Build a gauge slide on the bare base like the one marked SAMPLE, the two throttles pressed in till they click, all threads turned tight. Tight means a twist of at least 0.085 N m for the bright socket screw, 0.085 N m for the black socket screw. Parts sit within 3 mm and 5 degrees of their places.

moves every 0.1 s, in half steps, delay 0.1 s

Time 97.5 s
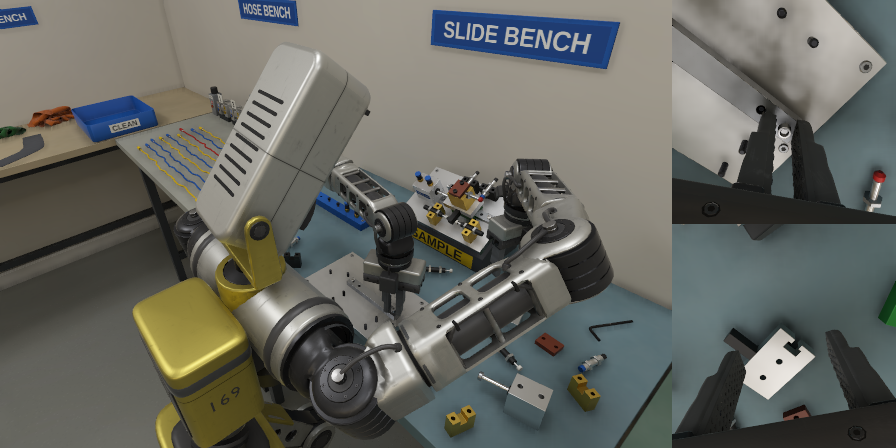C534 R582649418500600500594500534062e564585348 L520660403500600500595500470014e482603464

L500500500500378500500
L500500500501378498500
L500500500501378498500
L500500500500378500500
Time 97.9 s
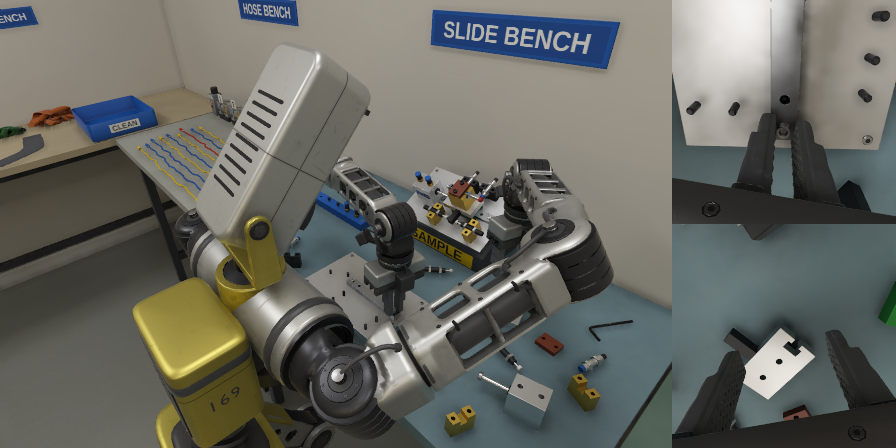C534 R582649418500600500594500534062e564585348 L520660403500600500583500556014e482600464

L500500500498378499500e497482498
L500500500500378500500
L500498500500378500500
L500500500500378500500
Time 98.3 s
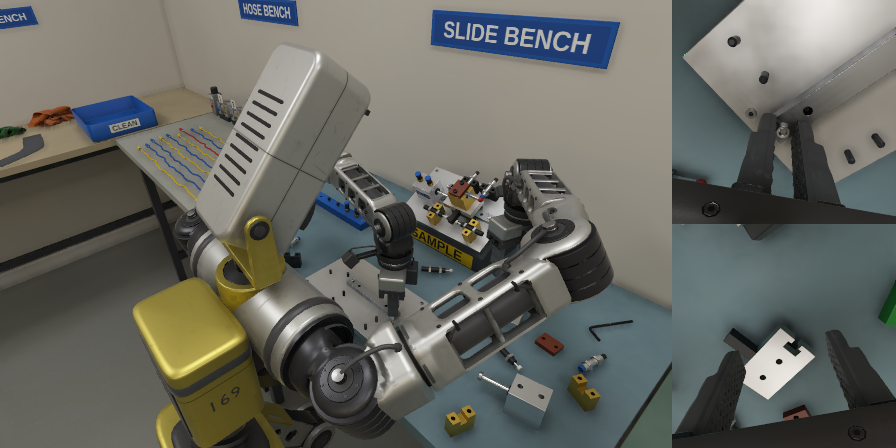C534 R582649418500600500594500534062e564585348 L520660403500600500509500600014e482597464

L500500500500378500500
L500500500500378500500e497476493
L500500500500376500500
L500500500500376500500
